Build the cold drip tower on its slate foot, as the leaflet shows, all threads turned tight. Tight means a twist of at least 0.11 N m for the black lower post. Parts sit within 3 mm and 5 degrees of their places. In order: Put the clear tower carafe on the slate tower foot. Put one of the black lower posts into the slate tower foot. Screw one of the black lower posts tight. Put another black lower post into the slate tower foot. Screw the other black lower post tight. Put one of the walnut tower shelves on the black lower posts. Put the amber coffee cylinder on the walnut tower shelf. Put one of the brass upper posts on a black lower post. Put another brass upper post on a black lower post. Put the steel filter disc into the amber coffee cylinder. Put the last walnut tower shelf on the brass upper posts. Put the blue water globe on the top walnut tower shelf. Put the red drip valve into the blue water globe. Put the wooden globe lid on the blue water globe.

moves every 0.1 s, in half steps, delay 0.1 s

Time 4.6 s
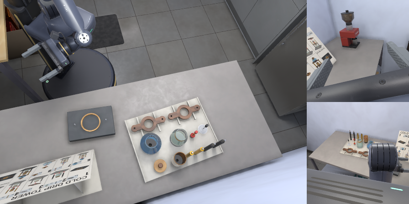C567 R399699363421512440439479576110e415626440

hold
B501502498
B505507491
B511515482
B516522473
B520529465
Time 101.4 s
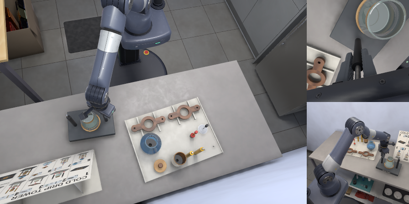C567 R467747333500600500412500548017e485638400

R501498502500508500500
R501498502500544500500
R501498502500582500500
R499498503499602498500
R499498503499606498500
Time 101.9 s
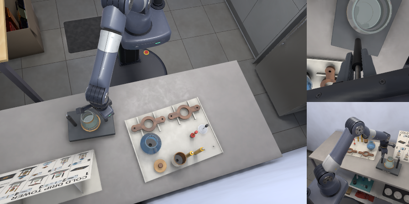C567 R467747333500600500439500579017e485638400

R500498500499604498500
R500498500499604498500
R501498502497604499500
R500498500497604499500
R500498500497604499500
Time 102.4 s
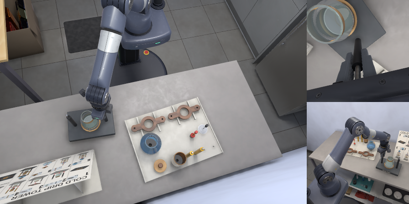C567 R467747333500600501533500594017e485638400

R500498500497604499500
R500498500497606499500
R500498500497604499500
R500498500497604499500
R500498500497606499500
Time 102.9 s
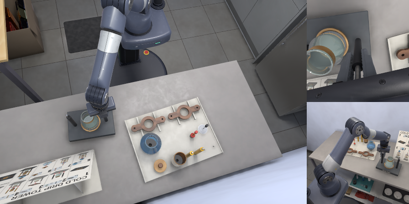C567 R467747334500600501597500525017e485639399

R500498500497604499500
R500498500498604501500
R500498500498606501500
R498498501496606502500
R498498501496606502500
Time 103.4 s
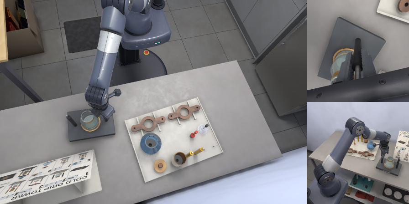C567 R467747334500600501574500433017e485639399

R498498501498604501500
R498498501498604501500
R498498501498604501500
R498498501498606501500
R498498501498604501500
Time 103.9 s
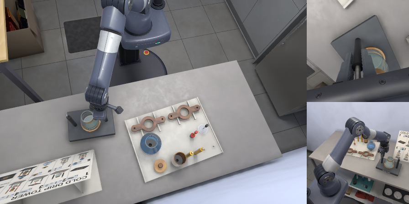C567 R467747333501600501485501401017e485639399

R498498501498602501500
R498498501498606501500
R498498501498606501500
R500498500498600501500
R500498500498562501500
